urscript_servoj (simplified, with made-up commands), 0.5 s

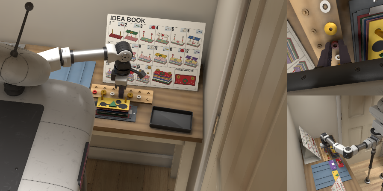R joints -20 92 89 93 88 91 18, 731 -243 30, 0 0 -100, -100 1 0, 17. Torso joints 554. Base. Camera -738 -356 1434, 72 1 -69, 8 -99 7
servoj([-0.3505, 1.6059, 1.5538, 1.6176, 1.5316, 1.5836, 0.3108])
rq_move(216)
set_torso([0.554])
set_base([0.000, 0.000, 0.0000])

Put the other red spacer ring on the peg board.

servoj([-0.3511, 1.6011, 1.5596, 1.6195, 1.5370, 1.5773, 0.3099])
rq_move(190)
set_base([0.000, 0.000, 0.0001])
